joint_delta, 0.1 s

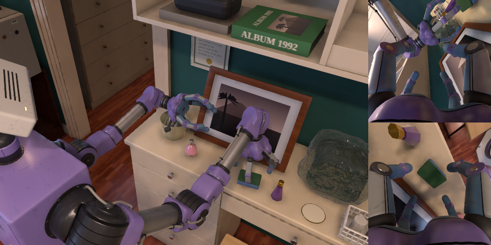R joints 47 6 66 53 -138 -57, 739 -335 956, 10 -6 -99, -26 96 -9, 119, tips 0 -70 179, 70 0 179, 0 69 179, -70 0 179. L joints 41 -10 63 106 -95 -45, 728 -106 1116, 12 -99 -3, -2 3 -100, 100, tips 0 60 179, 59 0 179, 0 -59 179, -59 0 179. Camera -156 -621 1937, 63 45 -64, 59 -81 1

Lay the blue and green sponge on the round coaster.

R488500491474537474501t500500500i500500500m500500500r500500500 L500500500500500500499t500500500i500500500m500500501r500500501
